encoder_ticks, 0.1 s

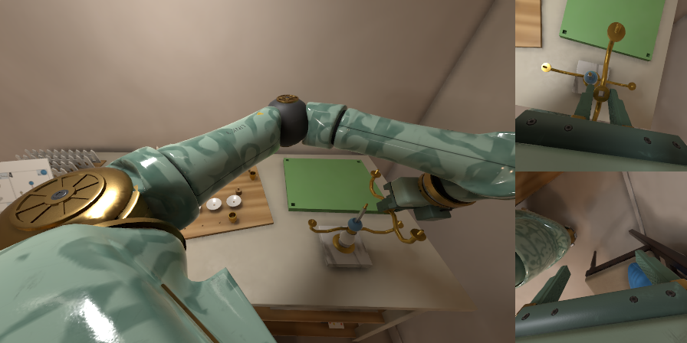R joints -2 8 25 113 139 138 72, 304 -399 771, 0 0 -100, 58 -82 0, 110. L joints 97 13 -87 91 122 -138 -4, 518 78 1053, 27 33 -90, 76 -65 -1, 25. Torso joints 345. Base. Head 50 41. Camera 118 64 1390, 48 58 -66, 77 -64 0
2022,2138,2330,3337,3626,3622,2865,110,3147,2198,1057,3083,3438,476,1999,25,345,0,0,2048,2618,2515

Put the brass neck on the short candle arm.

2021,2138,2329,3339,3626,3623,2866,110,3146,2220,1058,3100,3435,477,1996,16,345,0,0,2048,2618,2515
